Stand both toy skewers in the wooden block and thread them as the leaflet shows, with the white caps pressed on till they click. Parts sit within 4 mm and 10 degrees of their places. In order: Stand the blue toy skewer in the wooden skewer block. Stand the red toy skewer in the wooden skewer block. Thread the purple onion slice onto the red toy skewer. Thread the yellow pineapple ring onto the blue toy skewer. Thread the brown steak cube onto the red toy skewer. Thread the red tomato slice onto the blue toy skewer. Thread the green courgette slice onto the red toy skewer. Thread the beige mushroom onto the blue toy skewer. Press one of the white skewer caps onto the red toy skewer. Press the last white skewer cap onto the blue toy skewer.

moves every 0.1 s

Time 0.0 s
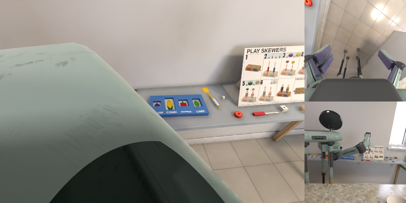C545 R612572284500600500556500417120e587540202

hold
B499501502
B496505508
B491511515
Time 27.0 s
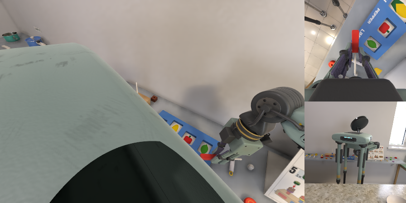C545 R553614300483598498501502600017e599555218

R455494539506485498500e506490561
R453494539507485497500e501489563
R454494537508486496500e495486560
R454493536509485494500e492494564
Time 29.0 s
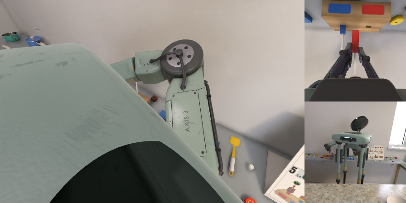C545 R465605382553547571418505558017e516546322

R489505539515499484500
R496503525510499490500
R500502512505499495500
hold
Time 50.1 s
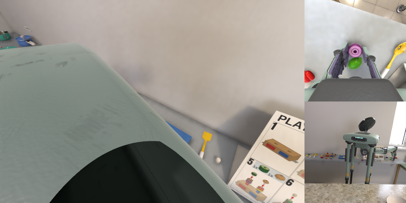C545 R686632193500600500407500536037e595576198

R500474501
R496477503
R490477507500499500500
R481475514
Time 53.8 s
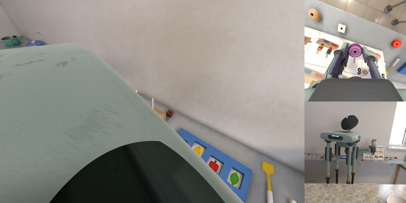C545 R644608221500600500404500530037e573563169

B486537500
B487534500
B489530500
B490525500
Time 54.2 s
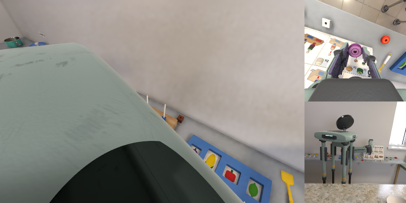C545 R644608221500600500404500530037e572563169

B492520500
B494515500
B496510500
hold
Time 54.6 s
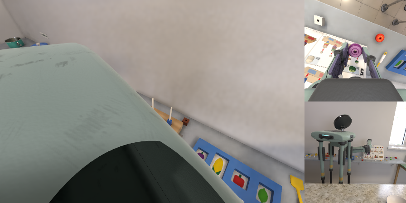C545 R644608221500600500404500530037e571563170

hold
hold
hold
hold
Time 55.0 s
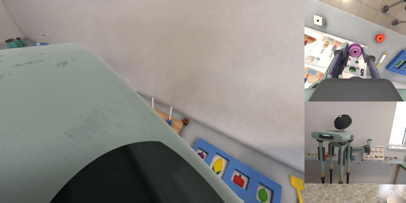C545 R644608221500600500404500530037e571563170

R490498511500498500500
R480497523500495500500
R470495534500492500500
R465494539500491500500
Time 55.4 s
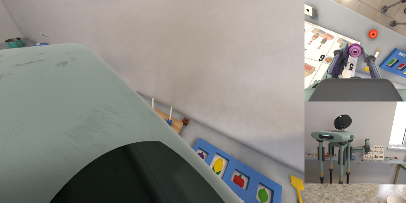C545 R635606231501600500402501522037e571562170

R461493544500491501500
R461493544500491501500
R462493543501491501500
R462493542501491501500
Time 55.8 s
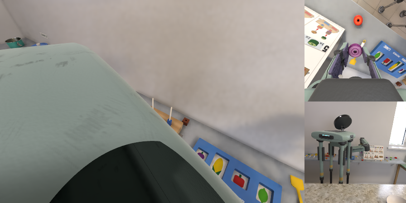C545 R620603249501600500400501509037e572559172

R461492544500491501500
R460492544500491501500
R460491544500490501500
R462491542501490501500
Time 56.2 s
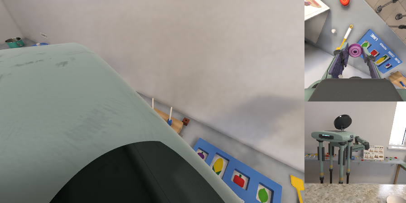C545 R604600267501600499400500496037e578554180

R462491542501491501500
R461491542501491500500
R461490541500491500500
R460490542500491500500
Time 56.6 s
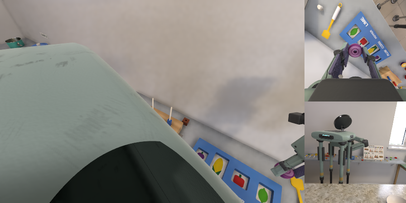C545 R588596284501600499401501483037e586548193

R460491541501492501500
R459491541501491501500e519494545
R458491540500491501500e521500552
R459492540500491501500e516496554
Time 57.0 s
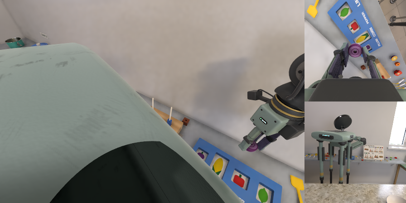C545 R571592300500600499404500471037e593544211

R458492539501492500500e513498555
R457493538501492500500e511501559
R456494537501492501500e505498558
R456496537500492501500e501499561
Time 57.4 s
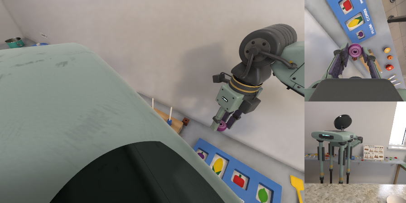C545 R553590316500600500408500460037e597543235

R454497535500492500500e498503562
R454498535501492500500e492500560
R453499534501492500500e486496557
R453500533501492501500e484505559
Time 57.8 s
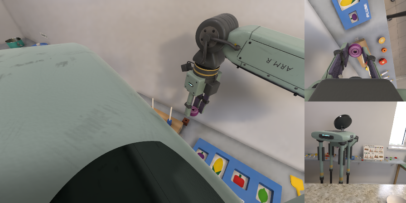C545 R534589330501600499413500450037e594542261

R453501532501492501500e481508558
R452502532500493501500e476503554
R452502531501493500500
R454502529501493500500
